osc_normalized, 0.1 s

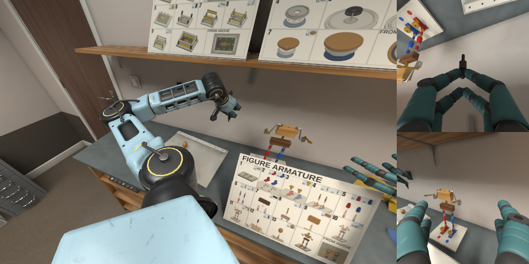R 642 164 337, 21 97 -8, 98 -21 0, 112, tips 19 -66 131, 19 66 131, -19 66 131, -19 -66 131. L 390 556 343, 62 34 -71, -45 89 3, 2, tips 18 8 130, 19 -9 130, -19 -5 130, -19 6 130. Base. Head 72 38. Camera 79 85 652, 24 75 -62, 95 -30 0

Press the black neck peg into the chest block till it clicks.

[0.002, 0.000, -0.001, 0.000, 0.000, 0.000, -1.00, 0.000, 0.000, 0.000, 0.000, 0.000, 0.000, 0.000, 0.000, 0.000, 0.000, 0.000, 0.000, 0.115, -0.114, 0.018, 0.006, 0.008, -0.013, 1.00, 0.000, 0.000, 0.000, 0.000, 0.000, 0.000, 0.000, 0.000, 0.000, 0.000, 0.000, 0.000, 0.000, 0.000, 0.000, 0.000, 0.000]
